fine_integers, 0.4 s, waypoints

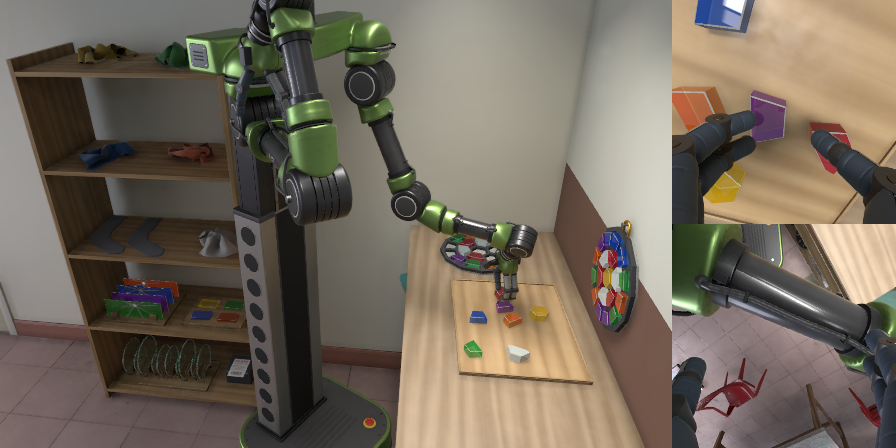R 233 -345 1566, 0 0 -100, 100 0 0, 126, tips 0 -75 146, 12 74 147, -12 74 147. L 500 364 867, 0 0 -100, -72 69 0, 45, tips 0 31 145, 12 -31 146, -12 -31 146. Base. Camera 981 -1061 1855, -56 69 -46, 78 62 -2
23263,-34488,156554,-22194,-22196,38,12610,0,-7485,14559,1152,7363,14674,-1152,7363,14674,50039,36420,86711,12382,-28867,-47,4459,0,3107,14510,1152,-3070,14631,-1151,-3055,14645,0,0,0

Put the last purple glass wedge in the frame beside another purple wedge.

23213,-34384,156583,-22203,-22201,29,12610,0,-7483,14560,1151,7360,14675,-1152,7360,14675,51045,35197,86323,12624,-28756,67,4439,0,3075,14524,1151,-3072,14633,-1151,-3052,14646,13,1,1
